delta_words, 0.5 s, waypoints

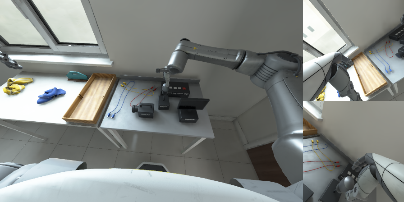R 98 464 521, 0 100 0, -2 0 100, 70, tips 12 8 134, 25 94 135, 7 94 135, -11 95 132. L -534 231 286, 0 100 0, -9 0 -100, 104, tips 9 10 133, 25 -112 135, 7 -113 135, -11 -113 131. Base. Head 5 52. Camera 741, 0 80 61, 100 0 0

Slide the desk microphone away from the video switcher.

R right 2 down 65 away 3 open 1t500501500i500500500m500500500r500500500 L right 0 B500500500
